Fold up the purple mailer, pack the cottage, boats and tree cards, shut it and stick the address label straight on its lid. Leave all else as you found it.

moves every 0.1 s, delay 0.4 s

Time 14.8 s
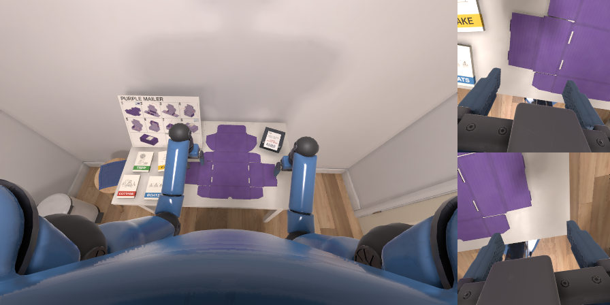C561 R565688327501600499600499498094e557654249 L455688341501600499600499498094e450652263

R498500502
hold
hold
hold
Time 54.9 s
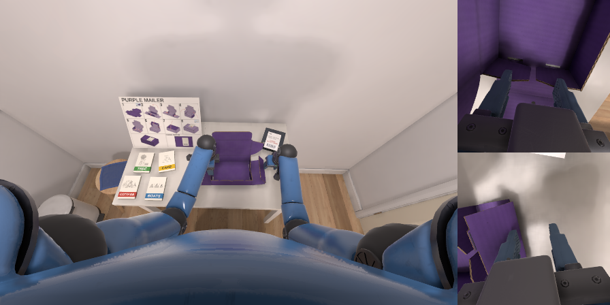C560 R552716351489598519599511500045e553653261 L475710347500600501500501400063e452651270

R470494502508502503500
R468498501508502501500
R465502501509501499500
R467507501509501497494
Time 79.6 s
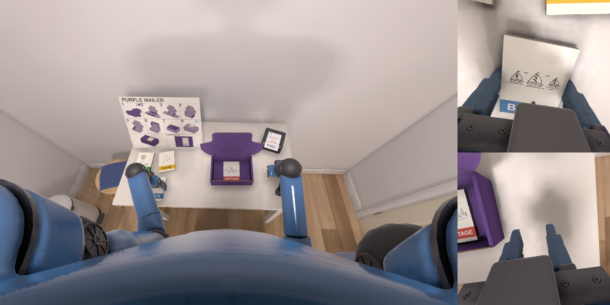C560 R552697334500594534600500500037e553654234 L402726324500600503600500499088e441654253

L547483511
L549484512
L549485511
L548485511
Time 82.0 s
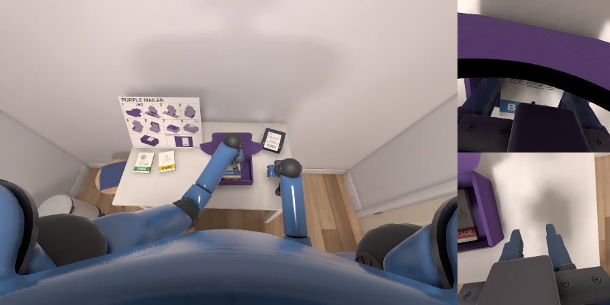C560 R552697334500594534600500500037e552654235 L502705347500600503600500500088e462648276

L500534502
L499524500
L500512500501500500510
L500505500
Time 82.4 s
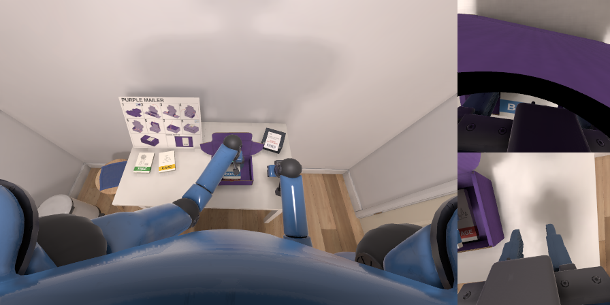C560 R552697334500594534600500500037e552654235 L502711348500600503600500501088e462647277

hold
hold
hold
hold
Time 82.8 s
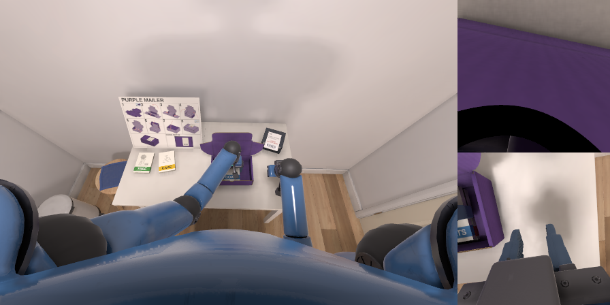C560 R552697334500594534600500500037e553654234 L502722348500600503600500501088e463646278

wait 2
L499477499
L497456499500501501500
L489456498501501502500
L479465499501500502500
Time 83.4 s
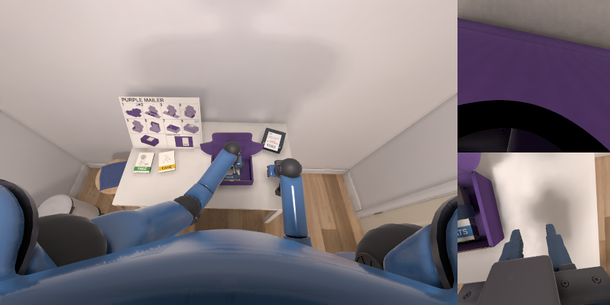C560 R552697334500594534600500500037e553654235 L502722348500600504600500501094e463646278

L465481500501500502500
L453494502501500502500
L447500502501500502500
L446500502
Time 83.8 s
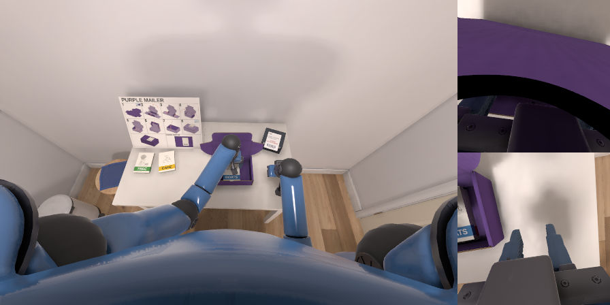C560 R552697334500594534600500500037e552654235 L498706348498600505600502500094e461648276

L447500502501500502500
L448500502
L448500501501500502500
L448500502501501503500
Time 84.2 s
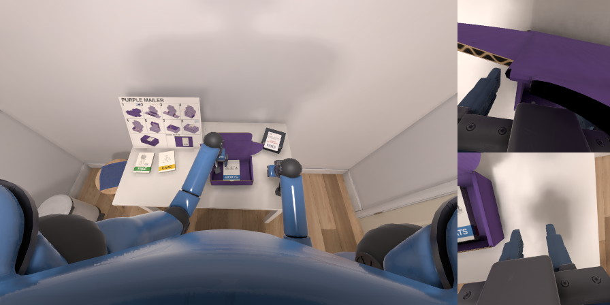C560 R552697334500594534600500500037e553654235 L478703349496600507600504500094e454650270

L448502502501501503500
L447503502502500502500
L447504502502500502500
L448505502501500502500
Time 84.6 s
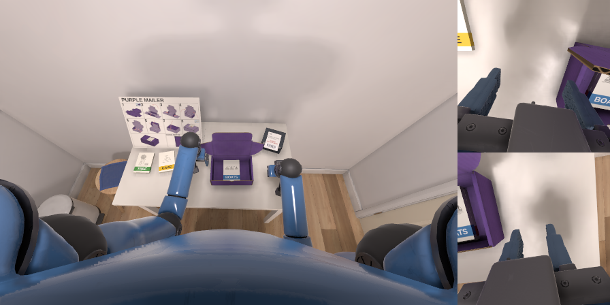C560 R552697334500594534600500500037e552654235 L454703349494599508600506500094e448652266

L449507502501500502500
L449507502501500502500
L449508502501500503500
L448508502502500503500
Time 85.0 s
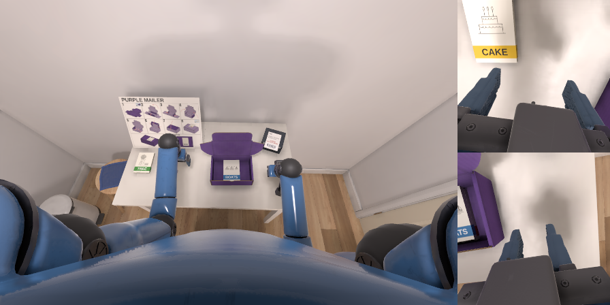C560 R552697334500594534600500500037e553654235 L430705350491599510600509499094e443652265

L448508502
L448508502501500502500
L449508503501500502500
L453507502501500502500
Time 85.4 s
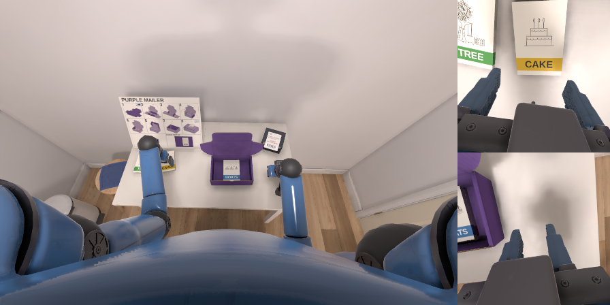C560 R552697334500594534600500500037e552654235 L407709351489599512599511499094e439652267

L471504501
hold
hold
L501499500
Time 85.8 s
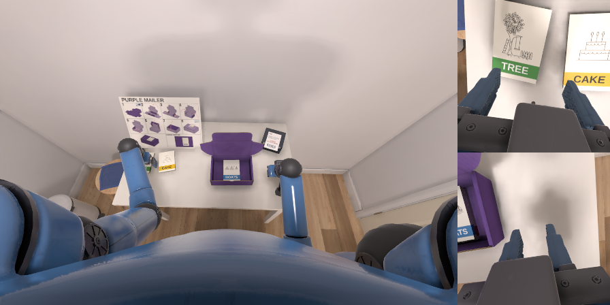C560 R552697334500594534600500500037e553654235 L384712352487598513599513499094e431649273

L500501503
L498513517501501501500
L497525530
L497523525
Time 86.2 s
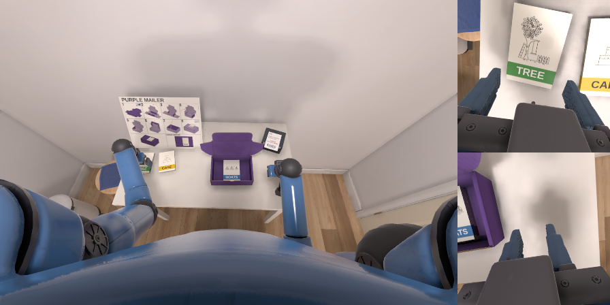C560 R552697334500594534600500500037e553654235 L380713352486598514599514499094e428648275

L497516513
L496509504
L495503500501501498500
L496502499500500493500
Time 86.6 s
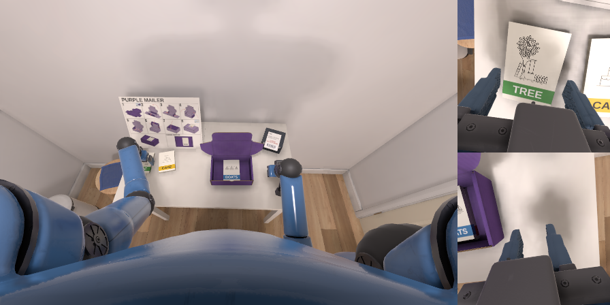C560 R552697334500594534600500500037e553654235 L379720360485598514599515499094e425645282

L498505500500500488491
L500504501500500490500
L501502500500500495500
L502500500
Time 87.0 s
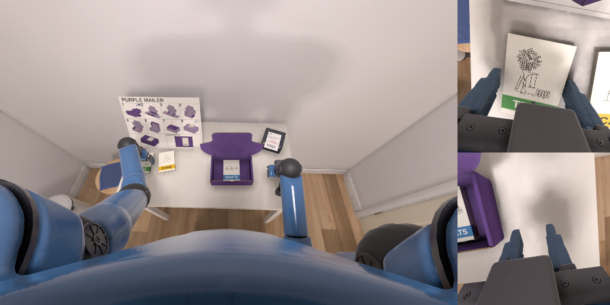C560 R552697334500594534600500500037e552654235 L376724362488598515599512498094e422641287

hold
hold
L500500500500500500496
hold
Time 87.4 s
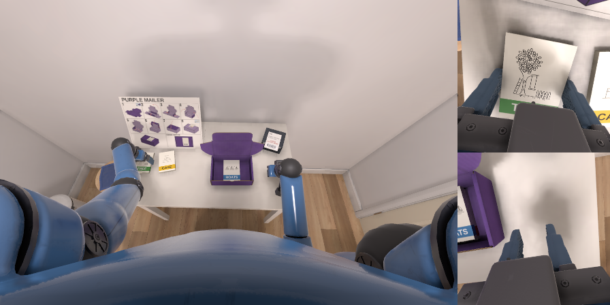C560 R552697334500594534600500500037e553654234 L377725362500599515600501498088e417637290

hold
L502484499
L508470497
L522472491
L537480486
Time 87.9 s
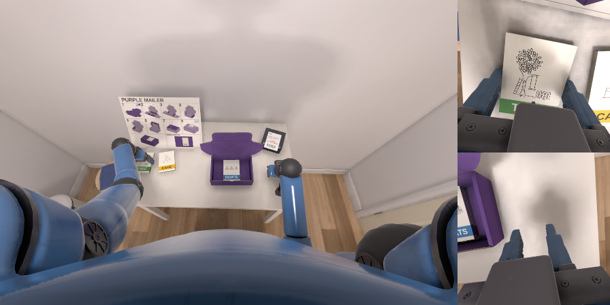C560 R552697334500594534600500500037e552654235 L377725362499599515600501498088e417637291

L546485483
L549487483
L550490484
L550491486
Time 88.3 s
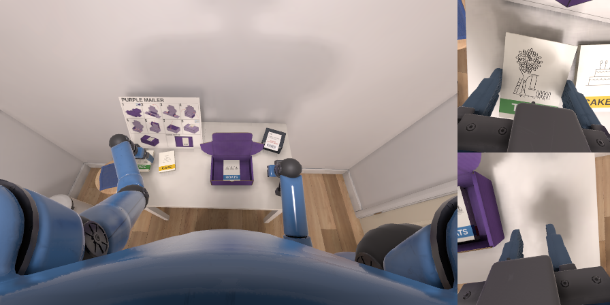C560 R552697334500594534600500500037e553654234 L382716360499599515600501498088e422643284

L551492488500499499500
L551493490
L552494492
L552495493
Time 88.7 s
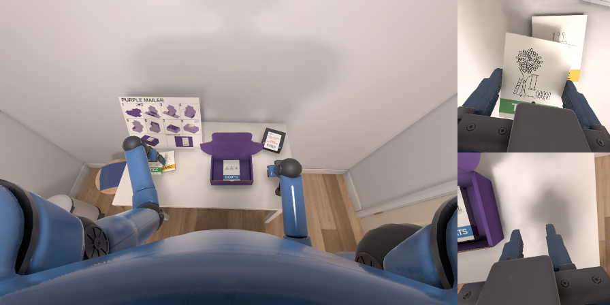C560 R552697334500594534600500500037e552654235 L402710353499599515600501498088e434650271

L552495493
L552495494
L552495495
L552496494
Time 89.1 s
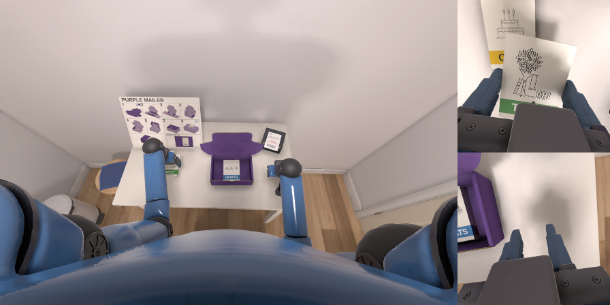C560 R552697334500594534600500500037e553654235 L425707349499599515600501499088e441653262

L552496495
L552496496
L552498498
L552500501
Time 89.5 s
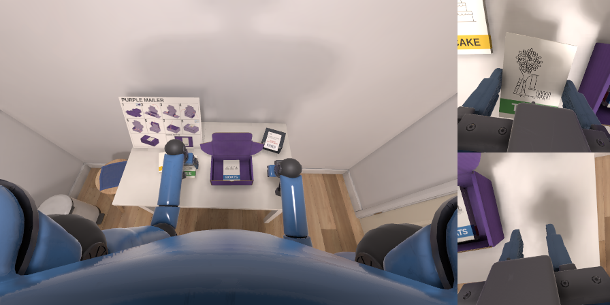C560 R552697334500594534600500500037e553654235 L448705346499599515600501499088e445654258

L553501504
L553502504
L553502505500499499500
L549502506
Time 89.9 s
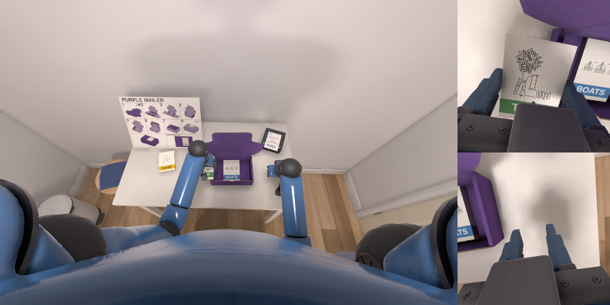C560 R552697334500594534600500500037e553654235 L471704344499599515600501499088e449653259

L530501504
hold
hold
hold
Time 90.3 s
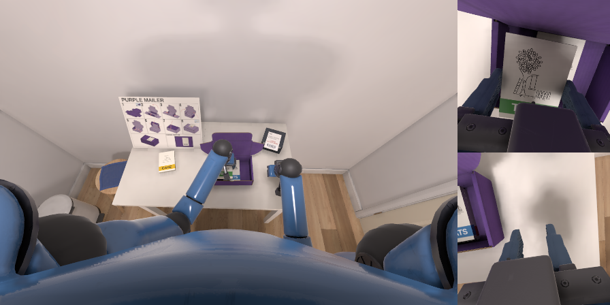C560 R552697334500594534600500500037e553654235 L495705346499599515600501500088e457651267

hold
hold
L500509499499500501500
L499519499
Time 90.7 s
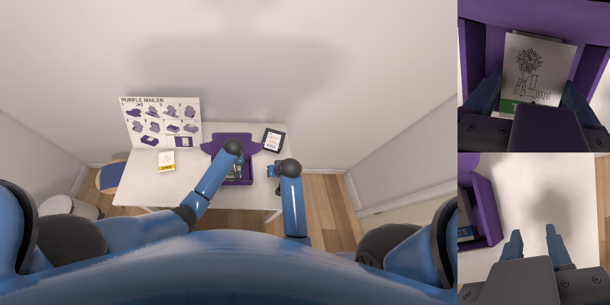C560 R552697334500594534600500500037e552654234 L502705347500599515600500500088e460650270

L499525500
L499527501
L499521501500501499500
L500511500500501499510
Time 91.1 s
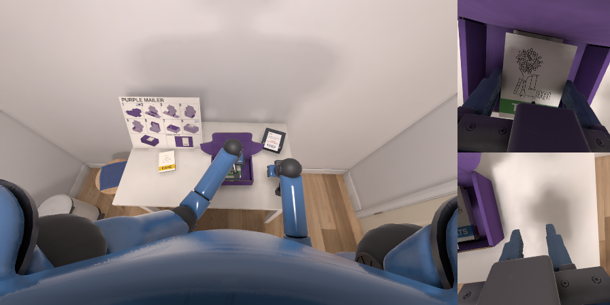C560 R552697334500594534600500500037e552654235 L502707347499599514600501500088e460649271

L501504500500500500500
hold
hold
hold
